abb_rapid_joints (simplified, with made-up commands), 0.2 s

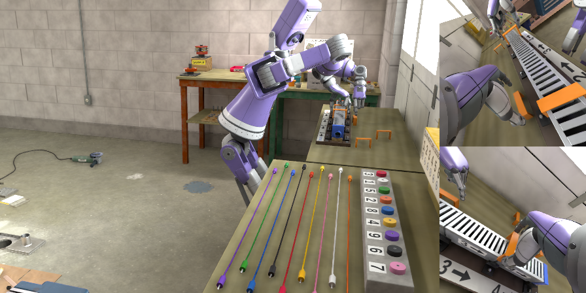R joints 139 2 -109 125 69 -81 125, 369 80 1015, 0 -1 -100, 100 0 0, 40, tips 16 9 125, 16 85 126, 6 45 62, -10 43 56. L joints 120 73 -108 90 129 -67 -80, 449 320 962, 0 0 -100, -7 100 0, 56, tips 15 1 124, 15 -95 126, 6 -44 74, -10 -41 66. Torso joints 450. Base. Camera 400 -2085 1499, -28 91 -31, 96 29 0
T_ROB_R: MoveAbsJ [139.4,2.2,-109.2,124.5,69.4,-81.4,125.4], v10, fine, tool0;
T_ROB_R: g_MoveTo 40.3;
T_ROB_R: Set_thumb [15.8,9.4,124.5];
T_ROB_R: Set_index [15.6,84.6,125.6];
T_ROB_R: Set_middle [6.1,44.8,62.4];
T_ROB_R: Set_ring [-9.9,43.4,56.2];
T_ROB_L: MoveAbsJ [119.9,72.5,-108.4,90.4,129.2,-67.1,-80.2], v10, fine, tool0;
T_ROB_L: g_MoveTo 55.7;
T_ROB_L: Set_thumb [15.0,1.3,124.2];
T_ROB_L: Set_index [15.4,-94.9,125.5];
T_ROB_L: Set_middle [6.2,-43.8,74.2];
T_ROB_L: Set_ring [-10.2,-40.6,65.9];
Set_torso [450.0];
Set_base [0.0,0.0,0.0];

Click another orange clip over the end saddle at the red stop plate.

T_ROB_R: MoveAbsJ [138.8,2.0,-109.8,124.6,68.5,-81.3,125.9], v30, fine, tool0;
T_ROB_R: g_MoveTo 25.1;
T_ROB_R: Set_thumb [18.7,44.5,117.5];
T_ROB_R: Set_index [18.6,48.9,117.6];
T_ROB_R: Set_ring [-9.9,43.5,56.2];
T_ROB_L: g_MoveTo 56.1;
T_ROB_L: Set_thumb [15.0,1.4,124.2];
T_ROB_L: Set_index [15.4,-95.1,125.5];
T_ROB_L: Set_middle [6.2,-43.8,74.3];
T_ROB_L: Set_ring [-10.2,-40.6,66.0];
Set_base [-0.1,0.1,0.0];
